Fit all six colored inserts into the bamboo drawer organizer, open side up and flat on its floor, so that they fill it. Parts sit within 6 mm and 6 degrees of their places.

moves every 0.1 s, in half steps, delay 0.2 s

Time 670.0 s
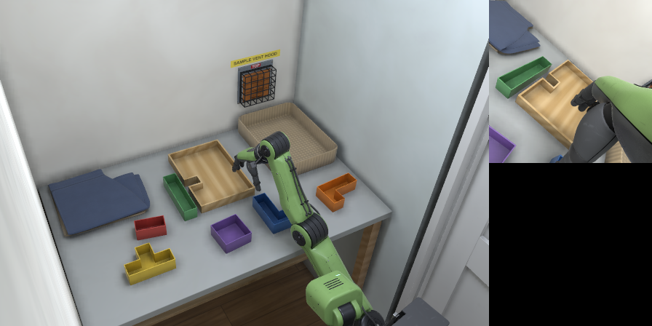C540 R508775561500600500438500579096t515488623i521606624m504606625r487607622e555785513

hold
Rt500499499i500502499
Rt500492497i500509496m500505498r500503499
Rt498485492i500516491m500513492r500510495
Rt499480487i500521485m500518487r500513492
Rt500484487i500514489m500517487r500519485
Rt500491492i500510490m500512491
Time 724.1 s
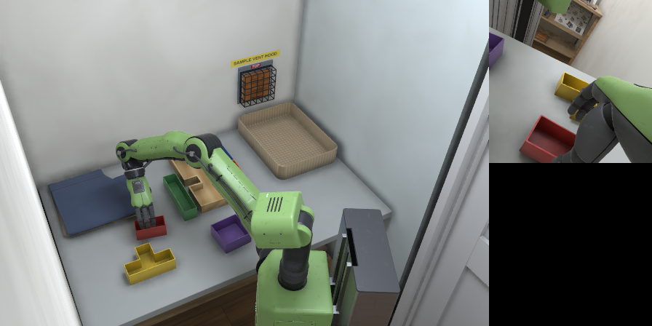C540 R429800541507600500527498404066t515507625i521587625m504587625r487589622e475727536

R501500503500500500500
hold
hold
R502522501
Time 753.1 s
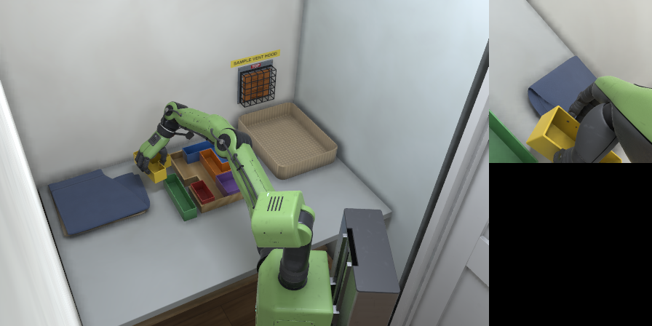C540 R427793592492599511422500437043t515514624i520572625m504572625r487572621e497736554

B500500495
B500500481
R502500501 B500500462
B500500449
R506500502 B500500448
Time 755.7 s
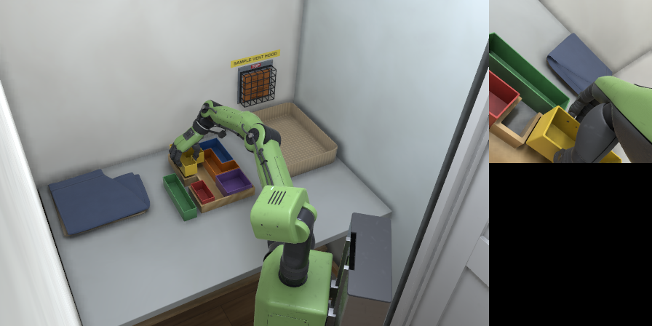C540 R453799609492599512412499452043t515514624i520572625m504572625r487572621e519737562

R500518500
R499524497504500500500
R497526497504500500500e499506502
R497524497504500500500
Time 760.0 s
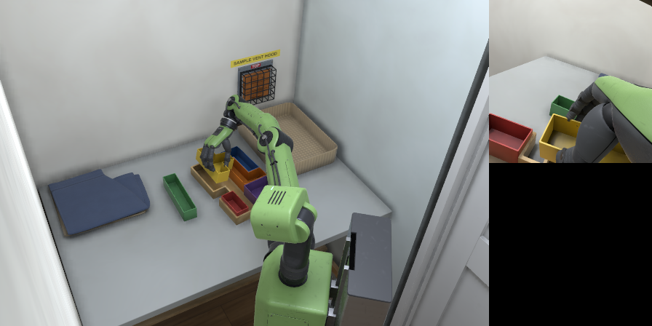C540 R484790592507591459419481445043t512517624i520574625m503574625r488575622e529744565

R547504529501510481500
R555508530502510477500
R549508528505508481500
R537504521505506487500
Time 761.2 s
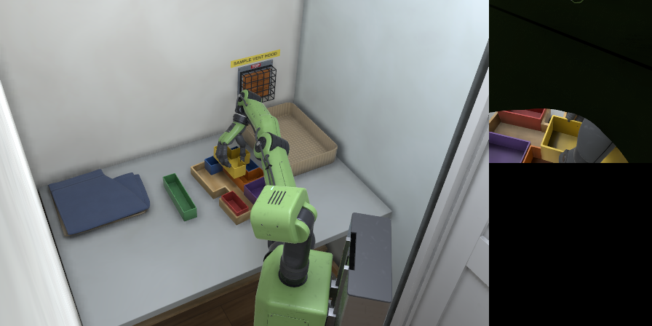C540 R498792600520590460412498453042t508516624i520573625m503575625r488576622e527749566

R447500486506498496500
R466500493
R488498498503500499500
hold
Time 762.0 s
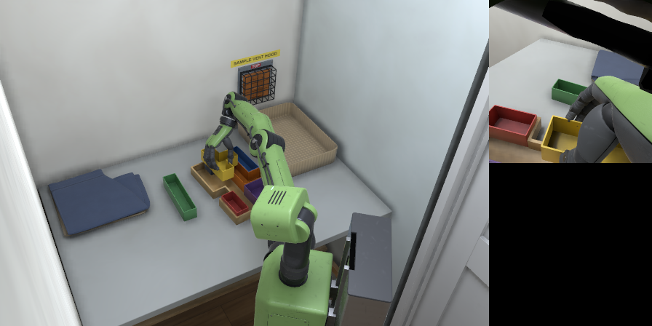C540 R487792597522590462413500451042t507516624i520573625m504575625r488576622e523745564

B500500514
B500500522
B500500521
Rt507545484
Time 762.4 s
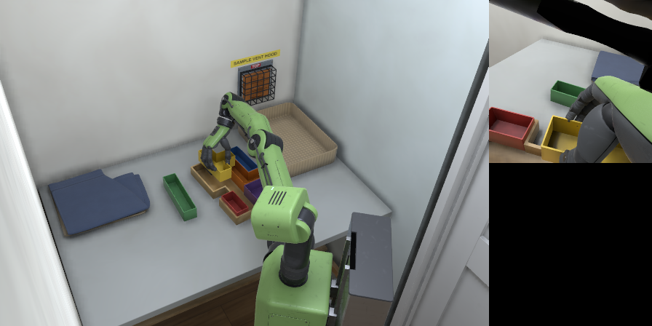C540 R484792595522590462414500449042t507516624i520573625m504575625r488576622e521745564

hold
hold
R476498489503498499500 B500500500
R453496477503498497500
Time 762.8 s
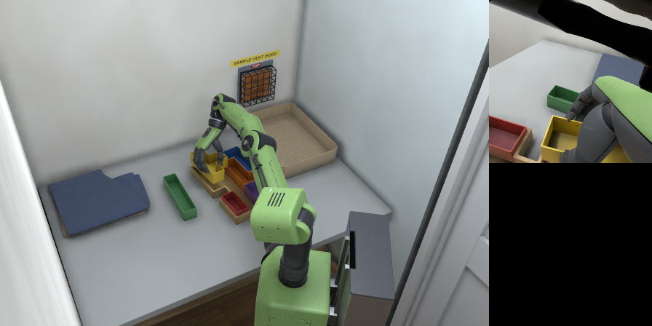C540 R479792593524590463416500446042t508516624i520573625m504575625r488576622e516745563

R443494469504498495500
R451496472504498495500
R470498484
hold
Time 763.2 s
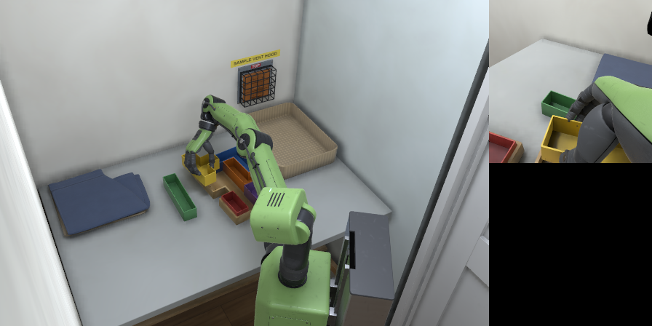C540 R470792589527590465416504445042t508516624i520573625m504575625r488577622e513742562

hold
R500498500t508545484
hold
hold
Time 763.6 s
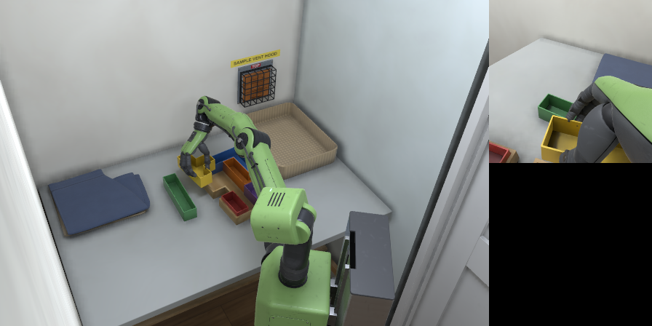C540 R468792588527590466417505445042t508516624i520573625m504575625r488576622e511740561

hold
R500498500
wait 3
B500500496
B500500484
B500500471
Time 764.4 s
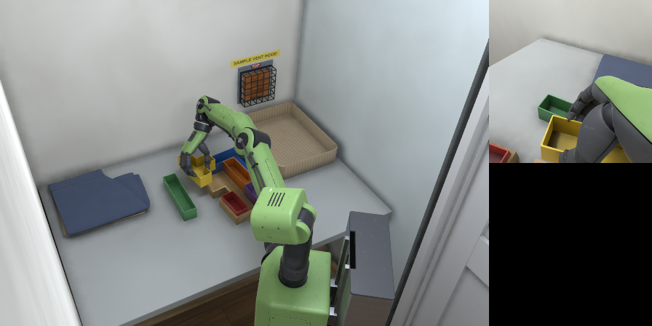C540 R468792588527590466417504445042t508516624i520573625m504575625r488576622e511740561

R504500501 B500500469
B500500482
R498498499
hold
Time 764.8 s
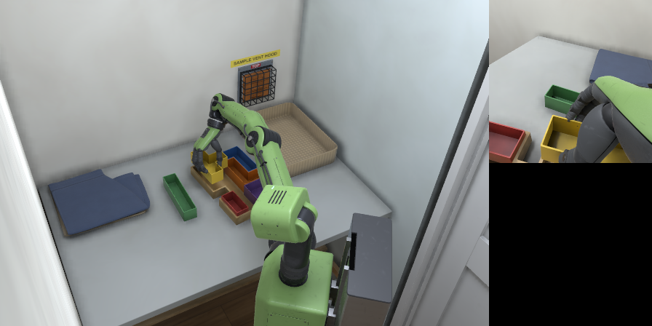C540 R479792593525590464413504451042t508516624i520573625m504575625r488576622e519740563

R496498499
hold
hold
R503510499501498503500
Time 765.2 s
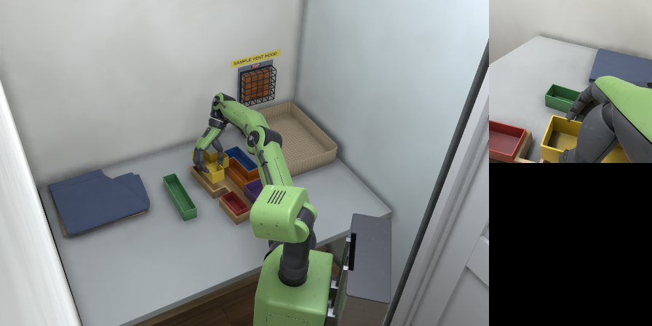C540 R479791593525590464413504451042t508516624i520573625m504575625r488576622e520740563

R506520500500496504500
R506520500500498504500
R502512501
R500510500
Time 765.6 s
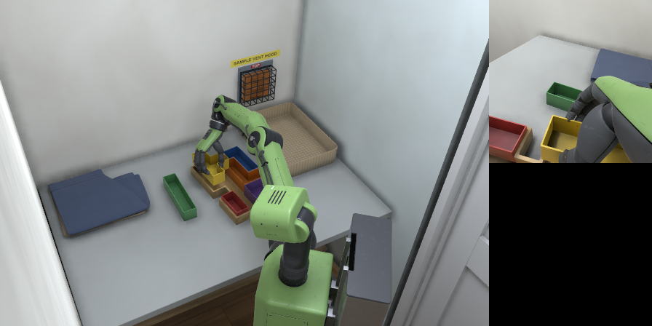C540 R479794593524591465414503449042t508516624i520573625m504575625r488576622e521741563

R500512500
R502516501502500501500
R501516503
R501514503503500499500
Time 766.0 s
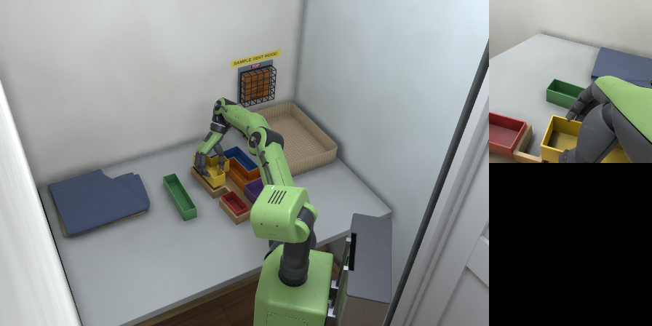C540 R479797593523591465414502450042t508516624i520573625m504575625r488576622e522742564

R500508500
R498510499
R498514499502500501500
R498520499
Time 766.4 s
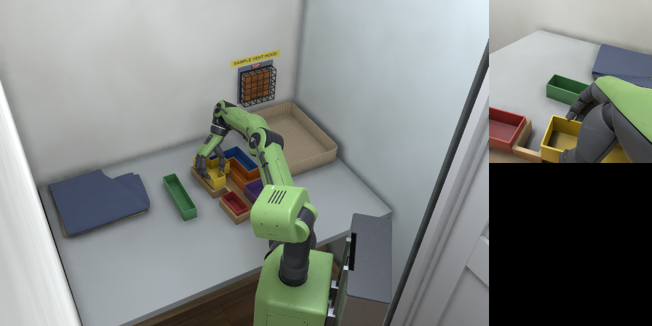C540 R480800593523591466414503450042t508516624i520573625m504575625r488576622e522743564

R496524499503500499500
R496524499503500499500
R498518499
R500512500502500501500
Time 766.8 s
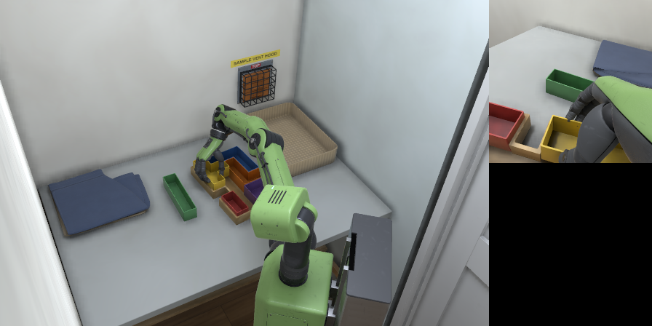C540 R479803593523591467414504450042t508516624i520573625m504575625r488576622e522743564

R500506500
hold
hold
R500506500t503524496i500488498m501492498r500497500
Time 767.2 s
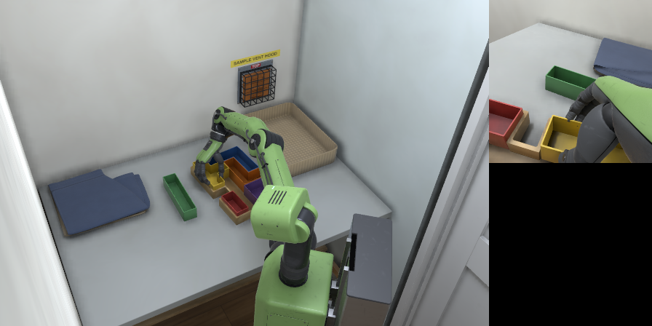C540 R479806593523592468414504450042t509516624i520573625m504575625r489576621e522744564

Rt499500500i500499500m500499500r499500500
Rt500499500i500502500m500502500r500502500
Rt500499500i500503500m500503500r500504500
Rt500498499i500504500m500504500r500505501
Rt502494499i500508500m500507500r499510501
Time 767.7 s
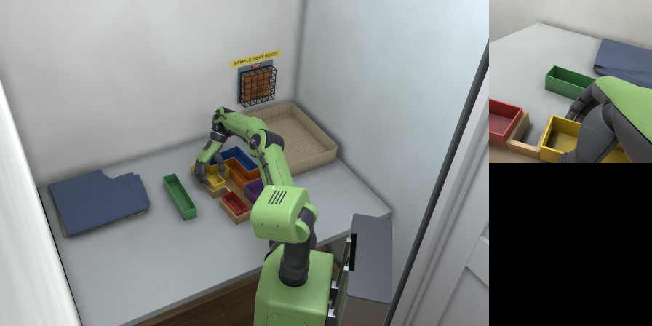C540 R479806593523592468414504450047t508513624i520574625m504576626r489576621e522744564

Rt505486499i500515500m500515500r498517500
Rt505490500i501512500m500511500r498520500
Rt504496501r497522500
Rr499503500
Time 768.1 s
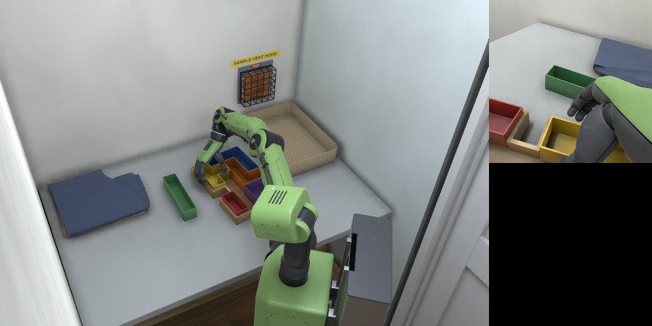C540 R479806593523592468414504450069t512503624i520587626m504588626r488587621e522744564

Rr500495501
Rt501501500
Rt501501500r501496500
hold
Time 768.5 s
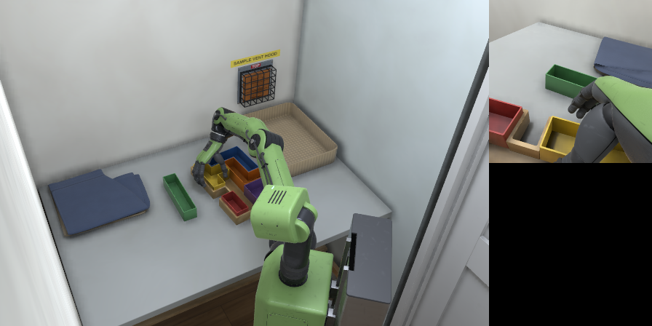C540 R479807593523592468414505450073t514502624i521590625m504590626r487594622e522744564

Rr500499500
hold
hold
R502500501
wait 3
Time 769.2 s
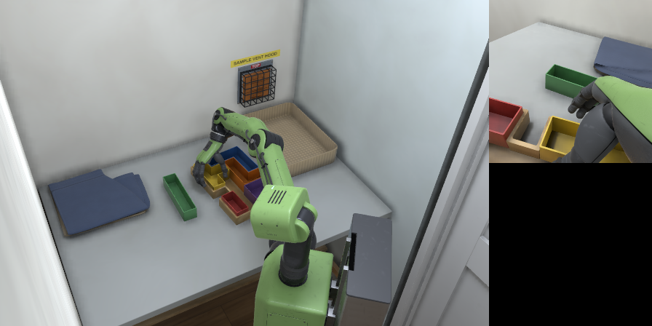C540 R479807593523592468414505450072t515503624i521590625m504590626r487591622e522744564

R499506497503496503500
R495514496505490508500
R490516498507490509500
R485512505511492511500
R477506515515498512500
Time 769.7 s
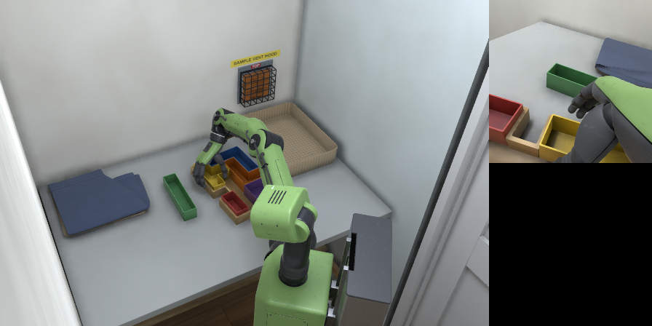C540 R479808593522593470415503447072t515503624i521590625m504590626r487591622e522744564

R469500524520502514500
R460498532524506516500
R453498538527506519500t493502500
R451500539529506520500t491503500
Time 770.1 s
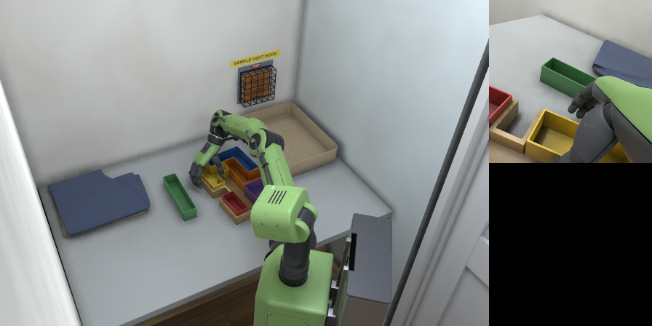C540 R475810596515597480416502446073t521502624i521590625m504590626r487591622e522743564

R451500539531506519500t489503500
R453500538530504518500t489504500
R457500535530504518500t488504500
R463500529525504514500t488505499
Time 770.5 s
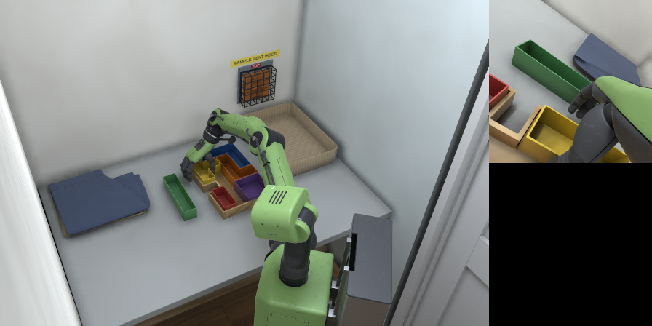C540 R465810604501600499413501450074t521501624i521590625m504590626r487591622e522741564

R472498523520504510500
R484498513512502507500t490505499
R493498506
hold
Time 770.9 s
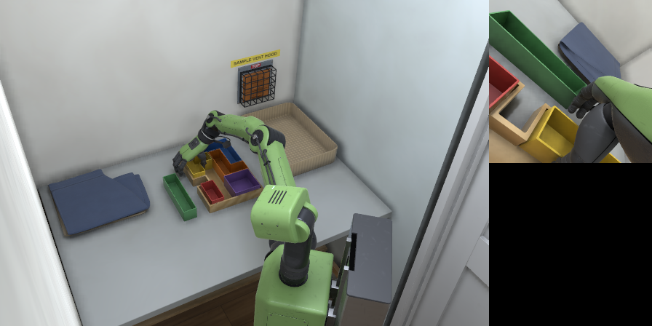C540 R457810610492598516411501454073t516502624i521590625m504590626r487591622e522740563

Rt493504500
hold
hold
R504482500494500498500t496503500
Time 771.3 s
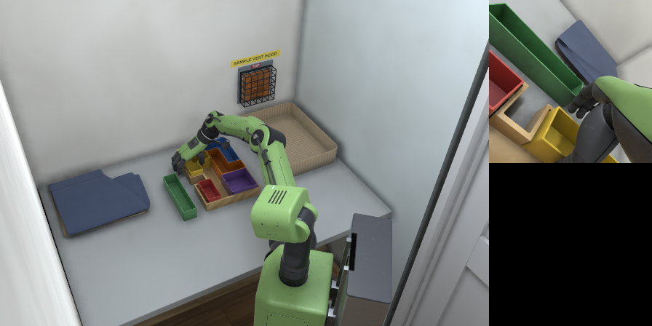C540 R456810611491598518411500454072t513504624i521590625m504590626r487591622e523740563

R511462500488500498500t499501500i500496500m500496500r500496500
R514438497484500496500t503499500i500489500m500489500r500489500
R523430490479500492500t504509500i500494500m500497499r500494500
R553460475470496488500t504526498i500488500m500495499r500496500
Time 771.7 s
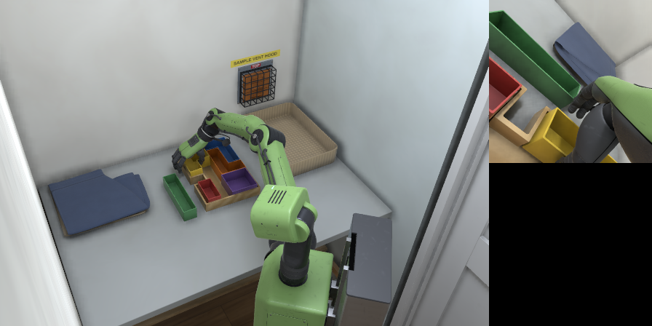C540 R457806611492599515411499454069t511506624i521589625m504590626r487590622e522739563

R584498462458492486500t504541491i499481497m500491498r500497500
R603518456451490487500t501498500i500499500m500495500
R604518454451490487500t499485502m500499501
R597510454455490489500
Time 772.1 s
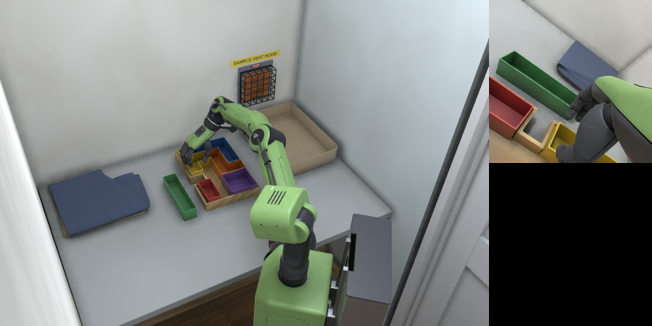C540 R467798606498600494412496452032t516530622i521573625m504580624r487582622e524740563

R585504458459490490500
R569500467467492491500
R552500477476494495500
R529500486486496497500
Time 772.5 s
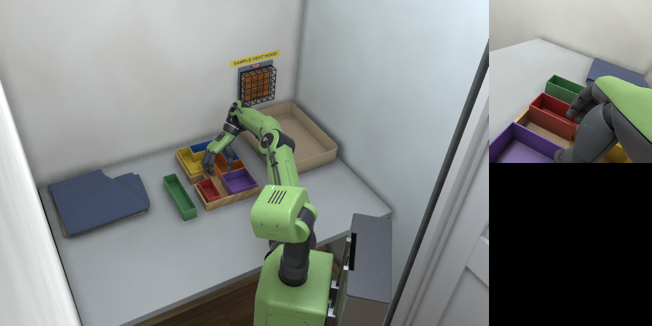C540 R487800597507593464415486449049t515515624i521579625m504579625r487580622e531746566

hold
hold
hold
R498522499502502501500
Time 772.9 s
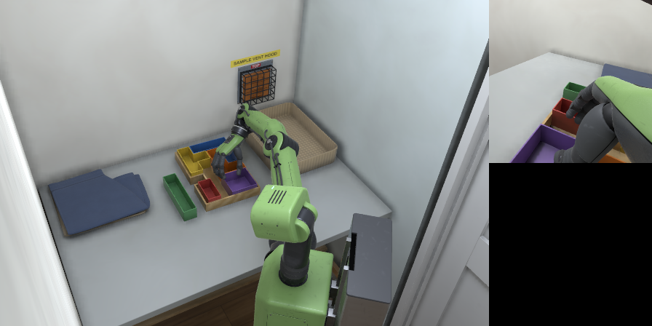C540 R494800593510588454416482449049t515515624i521579625m504579625r487580622e534749566

R498542499503504499500
R501550498503504499500
R504544500504504501500
R507528503
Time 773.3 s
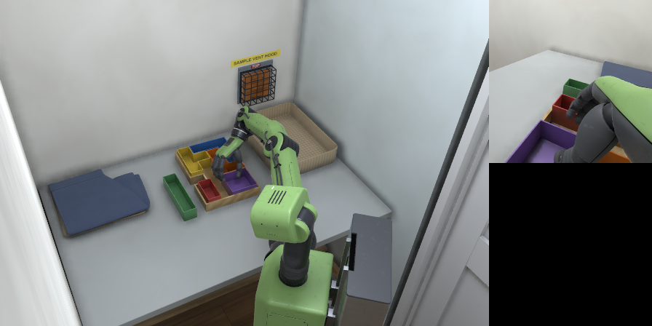C540 R494804593510588454415483449049t515515624i521579625m504579625r487580622e534750567

R509510504
R509500504
R507498503
hold
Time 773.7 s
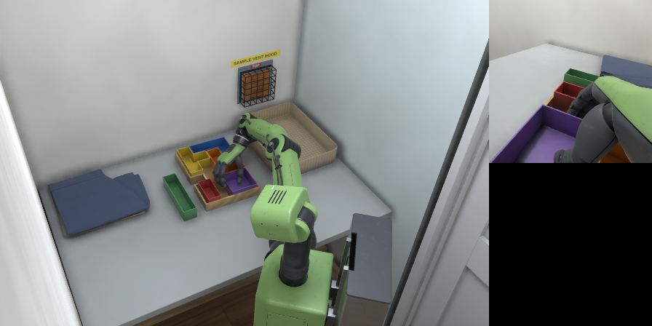C540 R495810593508589456415483451049t515515624i521579625m504579625r487580622e536752567

R502500501i500499500
hold
hold
R502498501
R504498501
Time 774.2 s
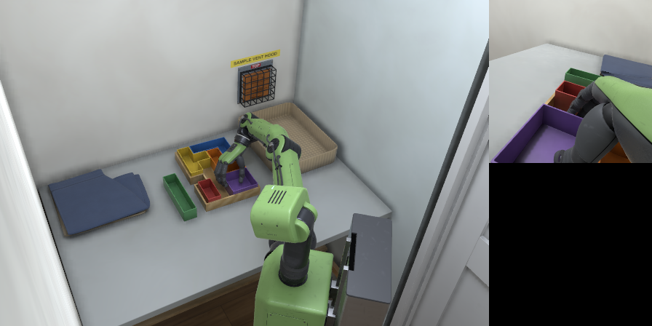C540 R496810594508589456415483451050t515515624i521580625m504579625r487580622e536752567

R504500501
hold
R495500490498498499500
R489500479494496500500i500498500
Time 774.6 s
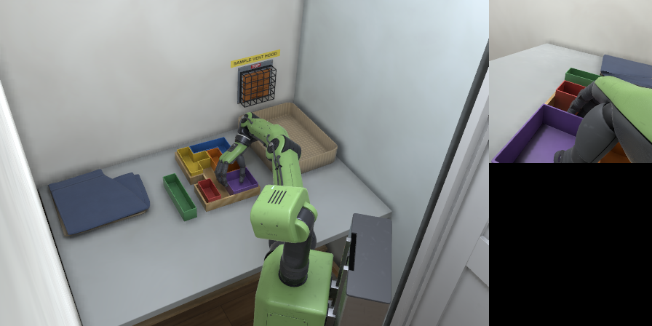C540 R497810594508589456415483451050t515515624i521580626m504579625r487580622e536753567

R483502472492496499500i500499500
R482502474492496499500
R486500480
R490500487497498501500
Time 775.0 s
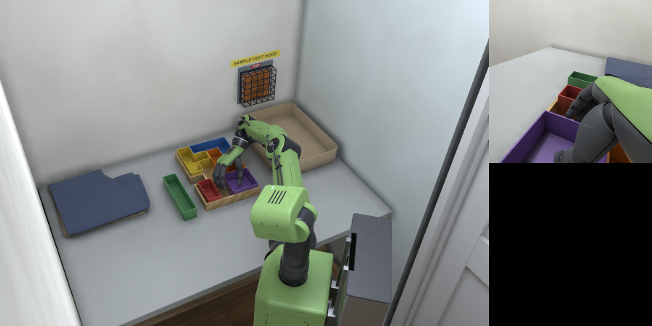C540 R494810590510587452416482449049t515515624i521579626m504579625r487580622e536752567

R490500492
R492498493
R491498495
R491500495m500502500
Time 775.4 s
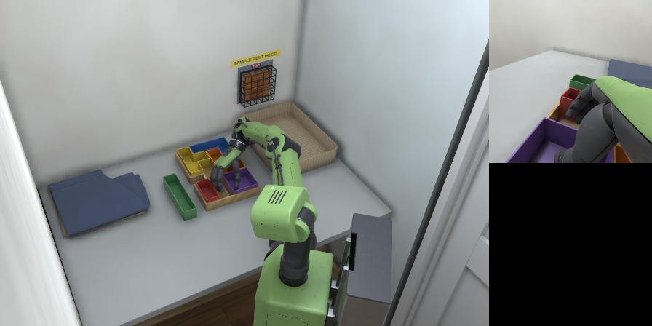C540 R492810588510586451416481449049t515515624i521579626m504578625r487579622e536751567

Rr500502500
Rm500503500
Rr500503500
R497500497m500503500
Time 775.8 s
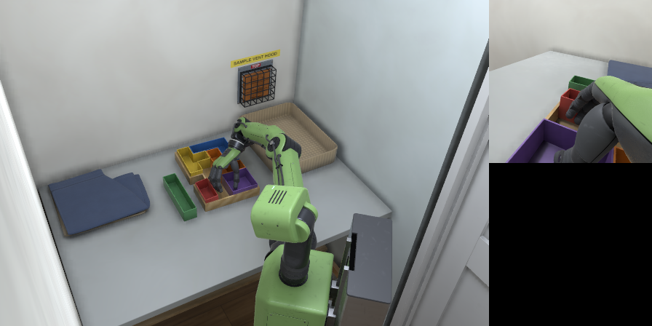C540 R492810587510586450416480449049t515515624i521579626m504578625r488578622e536751567

Rm500504500r500503500
R498500499501500498500r499503500
R504500501499500497500
R507500503r499503500
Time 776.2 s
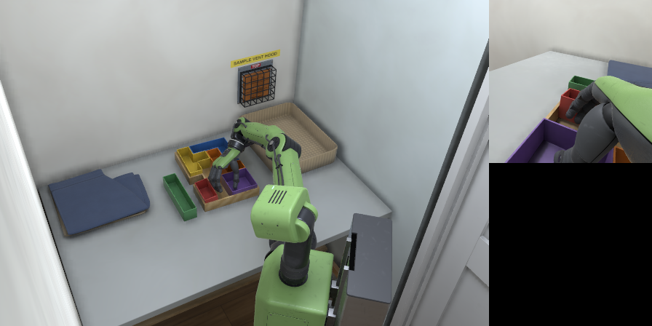C540 R491810587510586450416480449049t515515624i521579626m504579625r488579622e536751567

R510496506
R507476509m500499500r500499500
R500454506498498499500t500495500i500505500m500502500r500503500
R480444496496500505500t500490500i500511500m500508500r500508500
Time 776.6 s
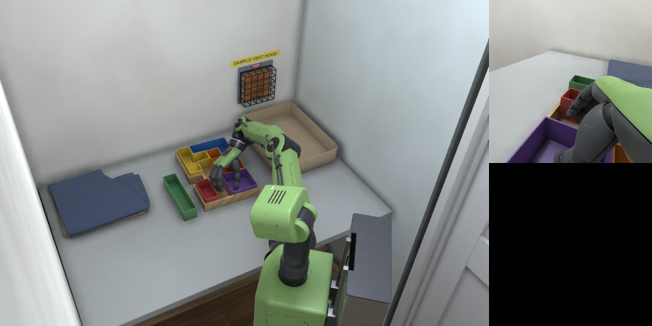C540 R493810588510586450416481449051t515515624i521579626m504582625r487582622e536751567

R460448487496504511500
R443466476496510516500
R432484469496512520500i500501500
R437512469501512520500
